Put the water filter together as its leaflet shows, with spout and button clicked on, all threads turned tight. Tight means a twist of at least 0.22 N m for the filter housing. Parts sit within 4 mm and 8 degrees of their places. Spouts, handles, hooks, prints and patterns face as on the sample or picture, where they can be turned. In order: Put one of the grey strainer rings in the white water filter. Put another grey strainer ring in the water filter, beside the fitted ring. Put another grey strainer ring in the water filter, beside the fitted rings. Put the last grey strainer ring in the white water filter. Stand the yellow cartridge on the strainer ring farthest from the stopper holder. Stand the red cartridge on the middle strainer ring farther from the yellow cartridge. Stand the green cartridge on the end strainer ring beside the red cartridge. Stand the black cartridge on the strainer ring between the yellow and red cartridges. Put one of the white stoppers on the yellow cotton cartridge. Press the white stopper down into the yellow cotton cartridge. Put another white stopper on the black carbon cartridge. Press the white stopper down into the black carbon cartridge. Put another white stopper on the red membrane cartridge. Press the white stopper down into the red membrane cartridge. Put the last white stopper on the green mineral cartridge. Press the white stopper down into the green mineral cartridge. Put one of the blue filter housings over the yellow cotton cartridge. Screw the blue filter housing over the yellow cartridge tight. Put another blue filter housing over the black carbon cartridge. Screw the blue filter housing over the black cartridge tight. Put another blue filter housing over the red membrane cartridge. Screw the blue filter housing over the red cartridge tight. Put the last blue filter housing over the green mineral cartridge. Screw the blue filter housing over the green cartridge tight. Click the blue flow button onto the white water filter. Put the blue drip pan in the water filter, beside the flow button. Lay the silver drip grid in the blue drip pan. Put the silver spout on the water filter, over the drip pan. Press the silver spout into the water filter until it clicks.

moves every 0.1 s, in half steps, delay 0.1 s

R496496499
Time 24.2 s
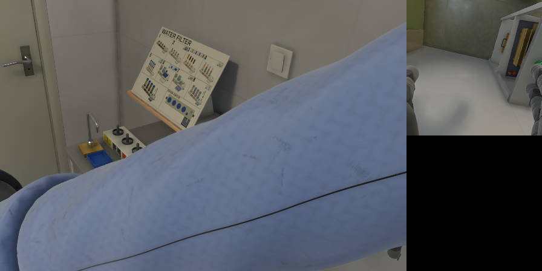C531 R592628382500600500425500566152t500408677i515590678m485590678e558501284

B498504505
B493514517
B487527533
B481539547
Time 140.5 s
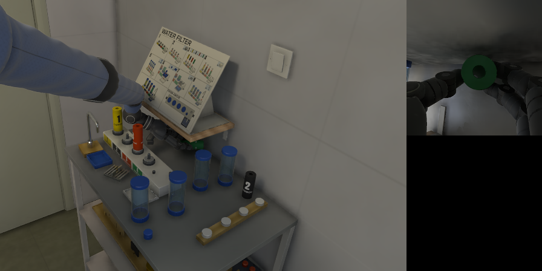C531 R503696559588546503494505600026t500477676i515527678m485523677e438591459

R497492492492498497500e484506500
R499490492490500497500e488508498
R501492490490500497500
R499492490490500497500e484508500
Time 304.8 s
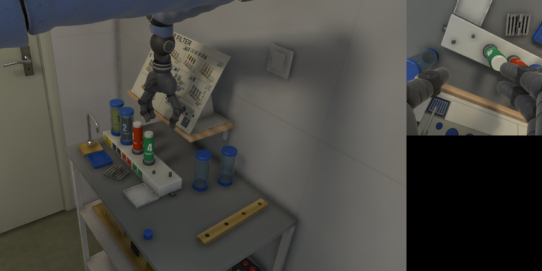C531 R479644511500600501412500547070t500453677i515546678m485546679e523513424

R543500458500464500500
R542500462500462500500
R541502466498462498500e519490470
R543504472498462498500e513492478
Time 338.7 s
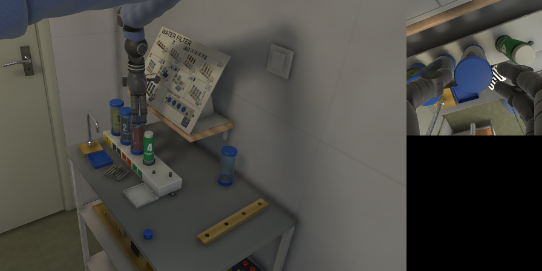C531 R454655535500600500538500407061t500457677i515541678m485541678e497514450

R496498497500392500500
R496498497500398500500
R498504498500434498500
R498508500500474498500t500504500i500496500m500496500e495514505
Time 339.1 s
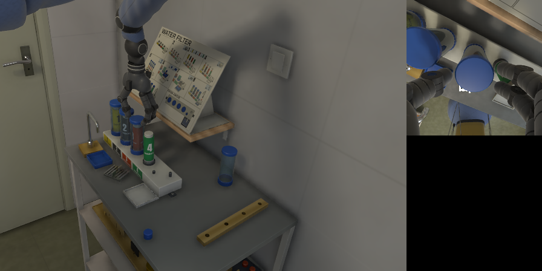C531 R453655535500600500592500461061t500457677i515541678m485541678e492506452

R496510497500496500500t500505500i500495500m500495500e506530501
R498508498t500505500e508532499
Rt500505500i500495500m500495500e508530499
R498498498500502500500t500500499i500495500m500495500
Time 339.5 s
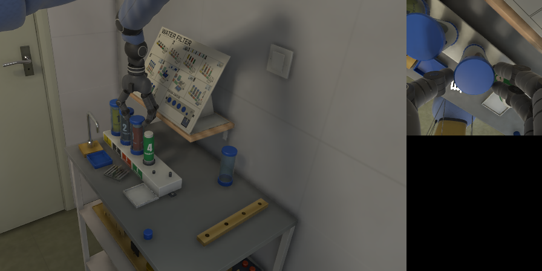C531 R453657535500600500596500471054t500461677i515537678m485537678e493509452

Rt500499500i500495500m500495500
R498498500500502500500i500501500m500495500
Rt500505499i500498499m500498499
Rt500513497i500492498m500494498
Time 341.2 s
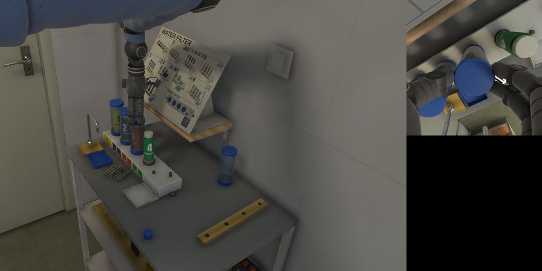C531 R453657535500600500501500400048t500462676i515533678m485533678e500525448

R498494498500604500500
R498494498500606500500
R498494498500606500500
R498494498500604500500
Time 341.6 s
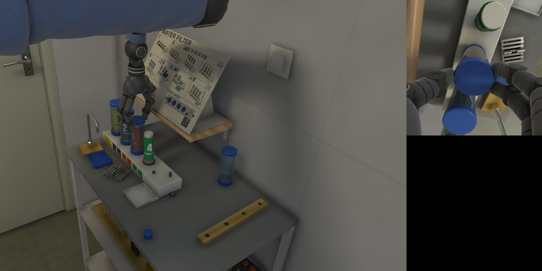C531 R453658535500600501431500428048t500462677i515533678m485533678e502533446

R498494498500602500500e498530500
R496494497500602500500
R496494497500600500500
R496494497500600500500
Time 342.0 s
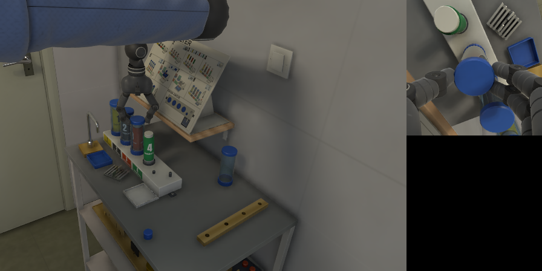C531 R454658535500600500400500494048t500463677i515533678m485533678e503539444

R496492497500600500500
R496492497500600500500e496526497
R496492497500600500500e496522497
R496492497500600500500e496522497
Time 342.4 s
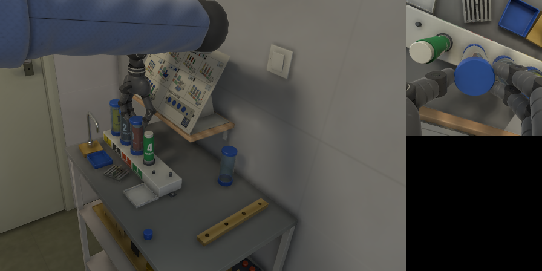C531 R454658535500600500421500562048t500463677i515534678m485533678e504546443

R496492497500600500500
R496492499500594500500
R496492499502562500500
R500494500500528498500i500486496m500482495
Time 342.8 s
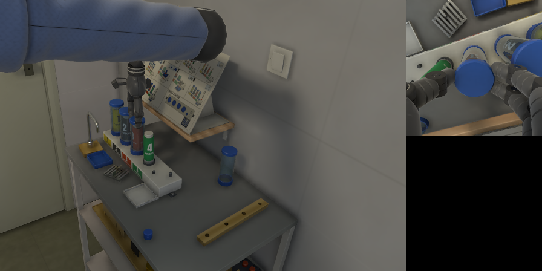C531 R453657534500600500476500597048t500463677i515533678m485534678e504551442

hold
hold
R500496500502544500500
R500496500502582500500
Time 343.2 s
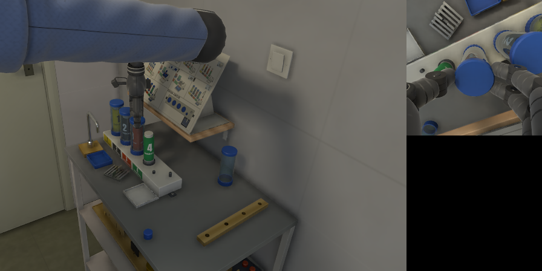C531 R453657534501600500483500599048t500463677i515532678m485534678e503552442

R498496500500570500500
R500496500500534500500
hold
hold
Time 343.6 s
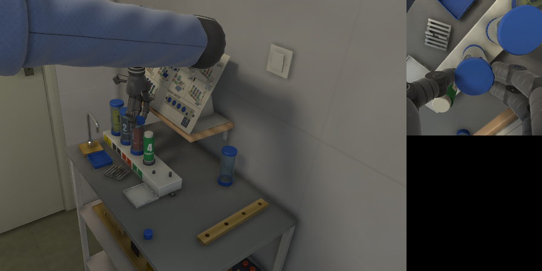C531 R454657535500600501520499598047t500463677i515533678m485533677e503555441

R498496500500528498500e497476510
R498496500500548500500e498462512
R498496500500538500500
Rm500484496
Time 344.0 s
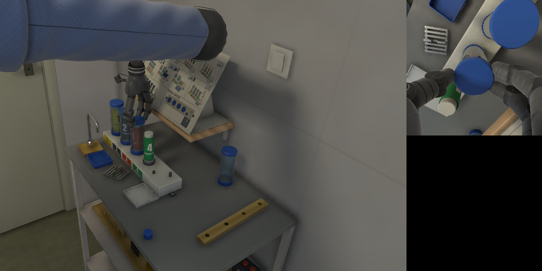C531 R453657535500600501538499593048t500462677i515532678m485534677e504550442

hold
hold
R498496498500506500500t500511498i500494499m500492499e497492504
Rt500499500i500499500m500499500e497484506
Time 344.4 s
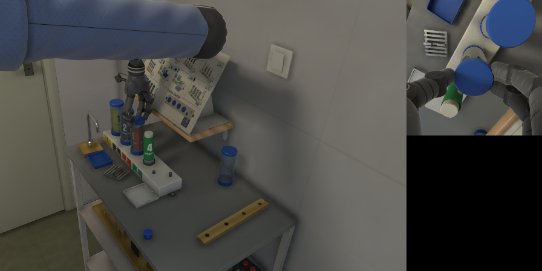C531 R453657535500600500540500592048t500462677i515532678m485534677e504550442

Rt500498500i500501500m500501500e497484506
R501496496t500497500i500503500m500502500e497480508
R499482496t500497500i500504500m500504500e499464508
R497468495500496500500t500501500i500500499m500501500e499450510
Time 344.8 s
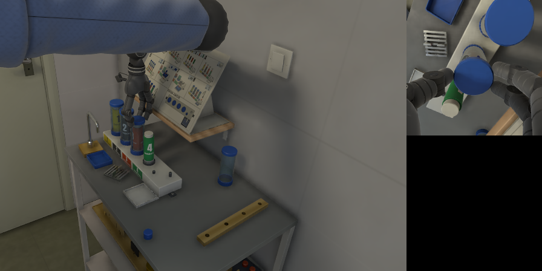C531 R454657535500600500542500591054t500459677i515535678m485536678e504545443

R501462494500486500500t500493500i500510500m500509500e501444506
R506468489500478500500t500494500e503442505
R515472482500472500500e510440498
R522476477498466500500
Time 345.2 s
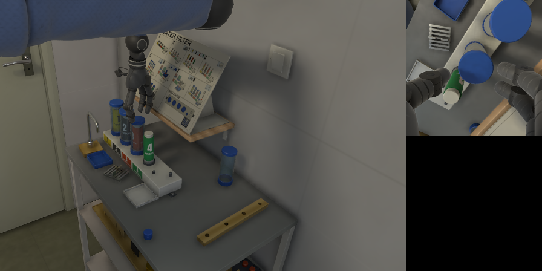C531 R455650533500600501532499595068t500453677i515543678m485544678e505533443

R528476474498462500500m500502500e516454486
R528480472498460500500e521460483
R530482472500462500500e524472477
R531488470498462500500e524484477
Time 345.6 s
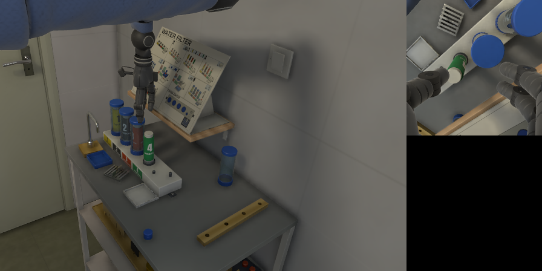C531 R461646528500600500504500600070t500452677i515545678m485546678e509522440

R533488470498462500500e522486477
R530488472498462500500e519482479
R532490472498462500500
R530488474498462500500
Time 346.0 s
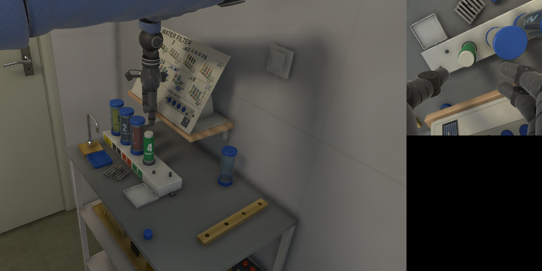C531 R469644522500600500477500597070t500452677i515545678m485546678e514518434

R531494470498462498500
R534490473500462498500
R534490473498462500500
R533492470498462500500
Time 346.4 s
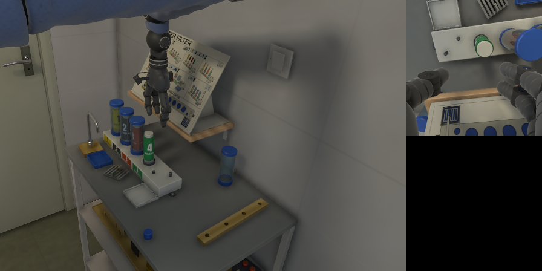C531 R476643517501600499450501587070t500452677i515545678m485546678e519514429

R532494472498462500500e513484482
R532492474500462498500
R532492474500462498500
R532494474498462498500e520506475
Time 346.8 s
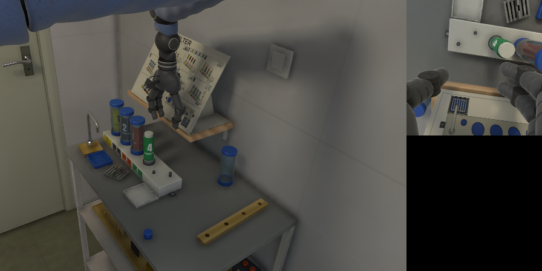C531 R483642511502600499428502569070t500452677i515545678m485546678e523510423

R534494477498462498500e520506475
R534496477498462498500e515498478
R533496479498462498500e511488481
R533496481498462500500
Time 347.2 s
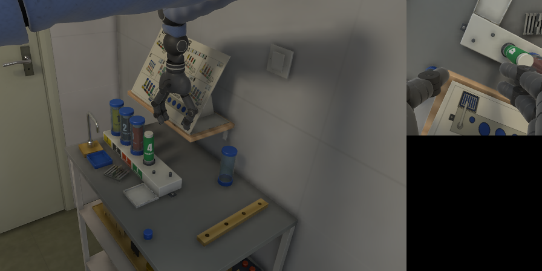C531 R491642506503600499411503546070t500452677i515545678m485546678e527509418

R533494483500462500500
R533498485500462498500
R532498487500462498500
R532500487498462498500
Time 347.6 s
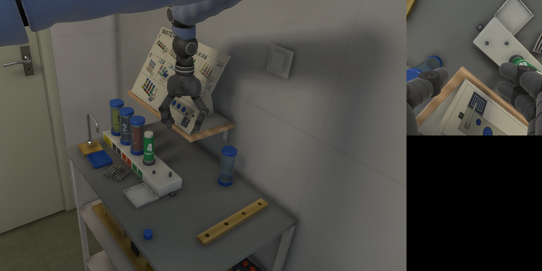C531 R499642503504600500402504520070t500452677i515545678m485546678e530507413

R534500489500462498500e506492489
R532500491500462498500e506490489
R533500493500462498500e511502483
R533502495500462498500e515526482
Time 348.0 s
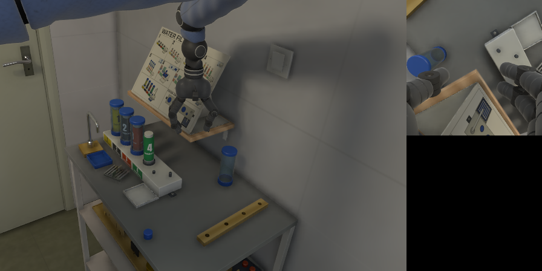C531 R506642501505600501400505491070t500452677i515545678m485546678e531504410

R535504495500462498500e515524480
R535504497500462498500
R536506499500462498500
R534506503500462498500e507516491
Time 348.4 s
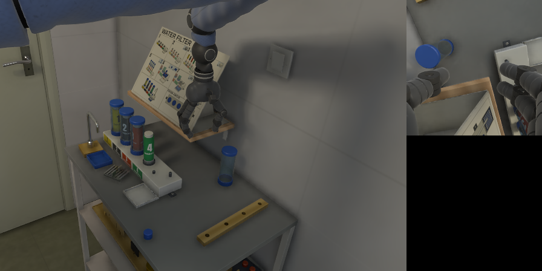C531 R515644501505600502407506464070t500452677i515545678m485546678e534507406

R534508505500462498500
R537512508500464498500
R537512511502462500500e507528493
R537512511502462500500e507534495
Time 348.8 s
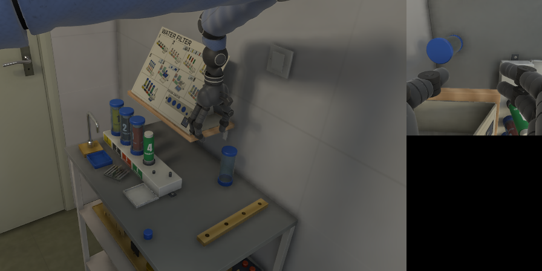C531 R523647502505600503420506440070t500452677i515545678m485546678e535508404

R537514510502462498500e502524502
R534514513502462498500
R534516515502462498500
R532516515500462498500e496526512
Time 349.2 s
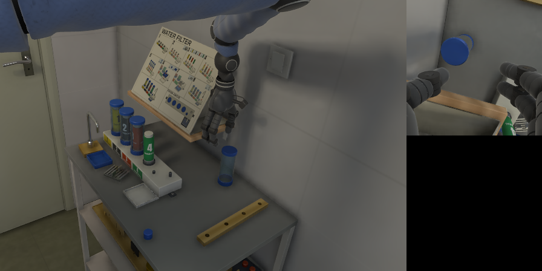C531 R531651505504600506440507420070t500452677i515545678m485546678e536512404

R530518515500462498500e499536508
R530520515500462498500
R526516514502464498500
R520514513502468500500
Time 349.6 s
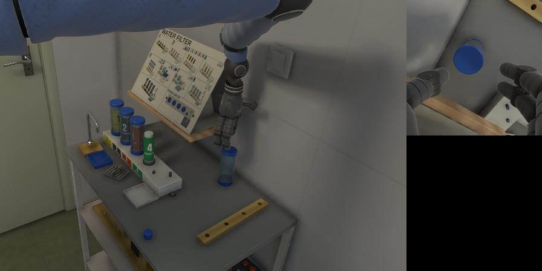C531 R538655509503600506465507407070t500452677i515545678m485546678e535517406

R513510508502478500500
R508506503500486498500e497520510
R502502500500492498500e499520504
hold
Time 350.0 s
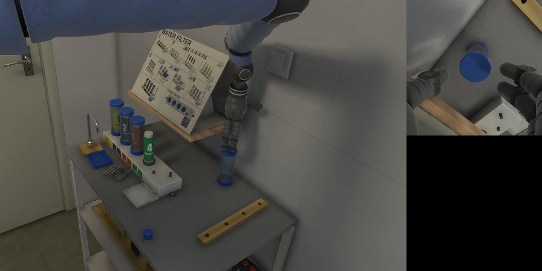C531 R541658510502600507480507402070t500452677i515545678m485546678e534518408

hold
R496492499
hold
hold
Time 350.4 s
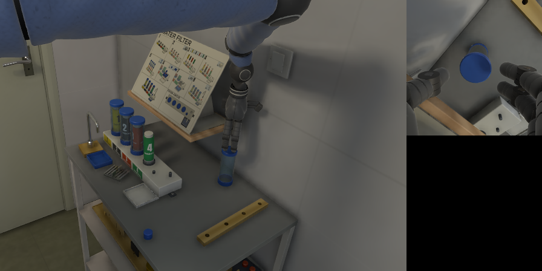C531 R541658511502600507480507402070t500452677i515545678m485546678e534519407

hold
R496496499
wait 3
R496510499
R496526501
R496538501
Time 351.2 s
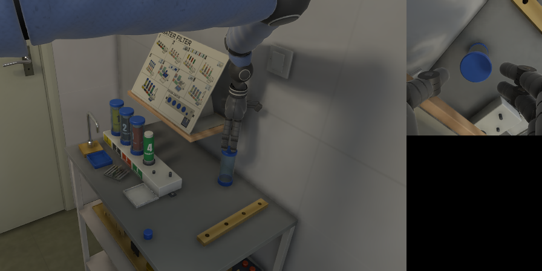C531 R541659511502600507480508402070t500452677i515545678m485546678e534520408

R496540501
R498534502
R498524500t500504500i500496500m500496500
R496510497t500505500i500495500m500495500
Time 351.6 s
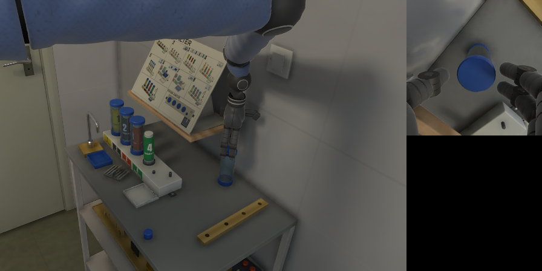C531 R541667512502600507480507402070t500452677i515545678m485546678e533525410

R496500497500500500500t500505500i500495500
Rt500505500i500495500m500495500
R498496498498500500500t500505500i500495500m500495500
Rt500506500i500495500m500495500
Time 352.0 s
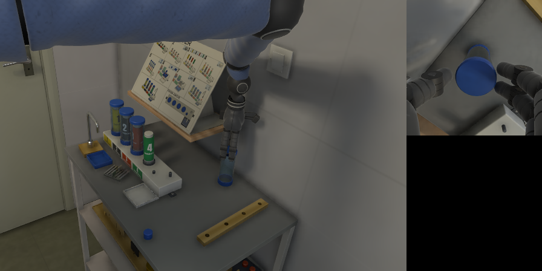C531 R541669511502600507480507402060t500458677i515540678m485541678e532526411

R498496500498500500500t500506500i500495500m500495500
Rt500506500i500499500m500495500
Rt500502499m500499500
Rt500509498i500493499m500494499
